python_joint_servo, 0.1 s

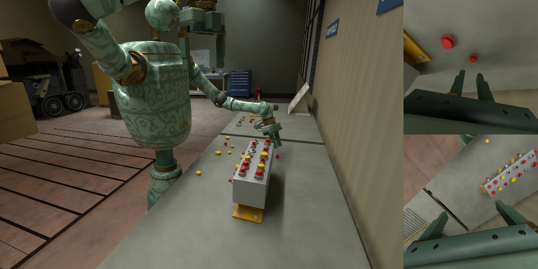R joints 142 59 -114 103 -110 131 -161, 383 -332 1383, 0 0 -100, 42 91 0, 110. L joints 35 27 -34 72 63 -75 9, 570 247 940, 40 -20 -89, 50 86 3, 27. Torso joints 494. Base. Camera 588 -859 1395, -36 87 -34, 93 37 -4
right.servo_j([2.475, 1.034, -1.992, 1.792, -1.915, 2.285, -2.812])
right.gripper.move(0.110)
left.servo_j([0.610, 0.470, -0.595, 1.255, 1.095, -1.300, 0.157])
left.gripper.move(0.027)
torso.move(0.494)
base.move(0.000, 0.000, 0.000)

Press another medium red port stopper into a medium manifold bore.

right.servo_j([2.475, 1.035, -1.992, 1.792, -1.914, 2.286, -2.812])
left.servo_j([0.653, 0.432, -0.595, 1.129, 1.144, -1.296, 0.099])
